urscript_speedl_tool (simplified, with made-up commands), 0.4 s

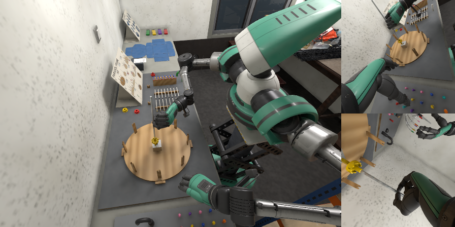R -102 570 486, -99 15 -7, 7 -1 -100, 0, tips 18 37 106, 19 54 108, 6 45 63, -10 43 56, -22 42 50. L 90 598 181, 0 100 -1, 68 -1 -73, 96, tips 15 12 123, 21 -106 124, 4 -106 125, -12 -107 122, -28 -104 102. Base. Camera 826, -1 73 69, 100 2 0

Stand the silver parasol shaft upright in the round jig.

right: speedl(in_tool([-0.001, 0.001, -0.002, 0.06, 0.06, -0.11]), a=5)
right: rq_move(255)
right: set_thumb([0.000, 0.000, 0.000])
right: set_index([0.000, 0.000, 0.000])
right: set_middle([0.000, 0.000, 0.000])
right: set_ring([0.000, 0.000, 0.000])
right: set_little([0.000, 0.000, 0.000])
left: speedl(in_tool([0.000, 0.000, 0.000, 0.00, 0.00, 0.00]), a=5)
left: rq_move(0)
left: set_thumb([0.000, 0.000, 0.000])
left: set_index([0.000, 0.000, 0.000])
left: set_middle([0.000, 0.000, 0.000])
left: set_ring([0.000, 0.000, 0.000])
left: set_little([0.000, 0.000, 0.000])
set_base([0.000, 0.000, 0.000])
